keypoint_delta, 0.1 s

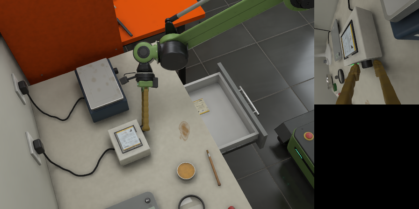R -126 1189 697, -4 58 -81, -23 79 57, 32. Camera 1982, -6 83 55, 100 7 0

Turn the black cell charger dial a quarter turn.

R506480516501506500496515514
